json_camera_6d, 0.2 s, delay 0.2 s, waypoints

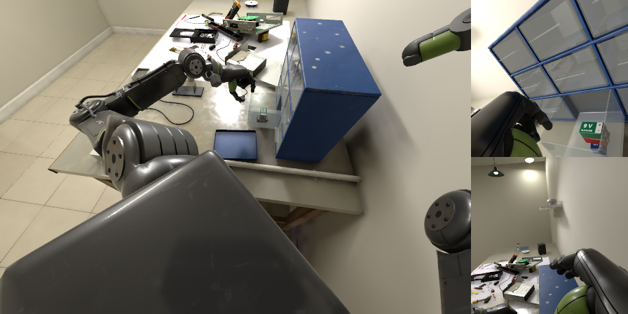R 164 -126 112, -48 -25 84, 52 -85 5, 96, tips 15 -12 123, 21 106 124, 4 106 125, -13 107 122, -28 104 102. L 40 -238 596, 39 43 82, -79 60 6, 27, tips 15 -18 124, 15 -75 125, 6 -44 75, -10 -40 66, -21 -39 59. Camera 1272, 0 -52 -85
{"right": {"position": [0.164, -0.126, 0.112], "rotation": [-0.706, -0.458, -0.540, 0.518, -0.854, 0.047], "gripper": 0.096, "thumb": [0.015, -0.012, 0.123], "index": [0.021, 0.106, 0.124], "middle": [0.004, 0.106, 0.125], "ring": [-0.013, 0.107, 0.122], "little": [-0.028, 0.104, 0.102]}, "left": {"position": [0.040, -0.238, 0.596], "rotation": [0.469, 0.672, -0.573, -0.794, 0.605, 0.060], "gripper": 0.027, "thumb": [0.015, -0.018, 0.124], "index": [0.015, -0.075, 0.125], "middle": [0.006, -0.044, 0.075], "ring": [-0.010, -0.040, 0.066], "little": [-0.021, -0.039, 0.059]}}

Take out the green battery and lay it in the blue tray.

{"right": {"position": [0.164, -0.126, 0.113], "rotation": [-0.706, -0.458, -0.541, 0.518, -0.854, 0.046], "gripper": 0.096, "thumb": [0.015, -0.012, 0.123], "index": [0.021, 0.106, 0.124], "middle": [0.004, 0.106, 0.125], "ring": [-0.013, 0.107, 0.122], "little": [-0.028, 0.104, 0.102]}, "left": {"position": [0.056, -0.231, 0.592], "rotation": [0.288, 0.858, -0.426, -0.904, 0.390, 0.174], "gripper": 0.027, "thumb": [0.015, -0.018, 0.124], "index": [0.015, -0.075, 0.125], "middle": [0.006, -0.043, 0.074], "ring": [-0.010, -0.040, 0.066], "little": [-0.021, -0.039, 0.059]}}
